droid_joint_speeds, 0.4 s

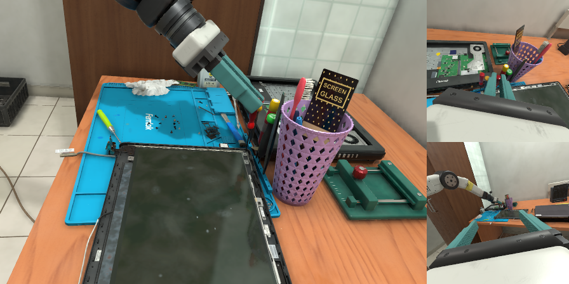R joints 18 40 0 123 87 77 14, 562 -24 256, 30 95 -7, 95 -30 1, 110. L joints 30 67 -25 54 91 20 -85, 804 686 114, 72 34 -60, 43 -90 1, 11. Camera 1042 243 343, -48 69 -54, 77 62 12

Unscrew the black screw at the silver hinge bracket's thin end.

[0.00, 0.00, 0.00, 0.00, 0.00, 0.00, 0.00, 0.00, -0.47, 0.16, -0.67, 0.05, -0.35, -0.37, 1.41, 1.00]
